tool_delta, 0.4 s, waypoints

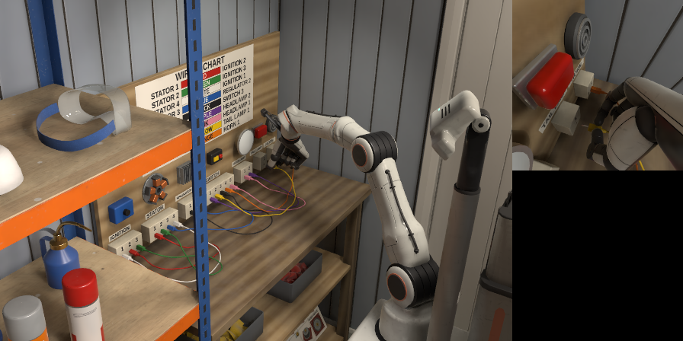R 73 963 1947, -45 89 9, 57 21 79, 0, tips 24 53 154, 28 80 157, 9 64 89, -14 61 80, -31 60 72. Base. Camera 1011, 0 45 89, 100 -1 0

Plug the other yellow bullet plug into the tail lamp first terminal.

R509500504498500504500t506520490i501481488m500499501r499500500l501500500 B500500500
